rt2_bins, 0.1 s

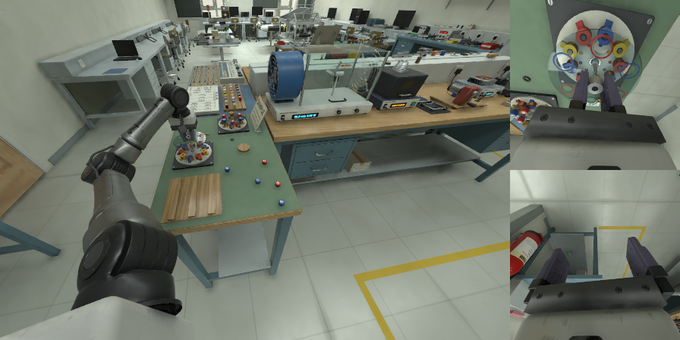R 363 -514 236, 0 0 -100, 0 100 0, 94. L 144 757 99, 1 0 -100, -97 22 -1, 23. Base. Head 69 45. Camera 189 76 511, 25 67 -70, 93 -36 0

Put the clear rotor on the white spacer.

0 128 128 128 128 128 128 0 128 128 127 128 128 128 255 128 128 128 128 128
